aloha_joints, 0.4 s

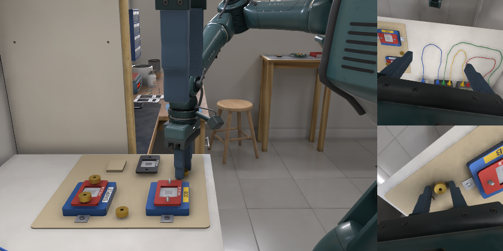R joints 93 39 -119 108 -97 63 -96, 411 -163 16, 1 1 -100, 22 98 1, 37. L joints -21 134 40 120 131 -79 49, 349 227 314, 0 0 -100, 0 100 0, 110. Torso joints 387. Base. Camera 302 564 376, 12 -94 -32, -99 -13 0
[-0.359, 2.340, 0.696, 2.092, 2.287, -1.386, 0.860, 1.00, 1.617, 0.679, -2.082, 1.891, -1.700, 1.093, -1.684, 0.34, 0.387, 0.000, 0.000, 0.000]

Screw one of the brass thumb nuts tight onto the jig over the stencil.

[-0.359, 2.340, 0.696, 2.092, 2.287, -1.386, 0.859, 1.00, 1.616, 0.672, -2.082, 1.884, -1.697, 1.099, -1.684, 0.00, 0.387, 0.000, 0.000, 0.000]
